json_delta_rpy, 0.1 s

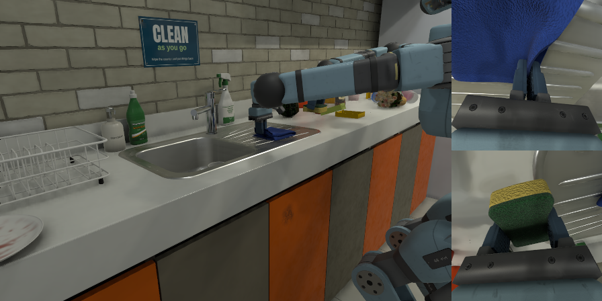R 612 -73 1023, 19 9 -98, 3 99 10, 55. L 688 227 950, -1 -3 -100, 6 100 -3, 6. Camera -126 1160 1228, 72 -64 -28, -67 -74 -4

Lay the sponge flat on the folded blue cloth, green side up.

{"right": {"grip": 0.57}, "left": {"position": {"x": -0.1, "y": -1.7, "z": -0.1}, "rotation": {"roll": 0.6, "pitch": -0.1, "yaw": 0.0}, "grip": 0.03}}
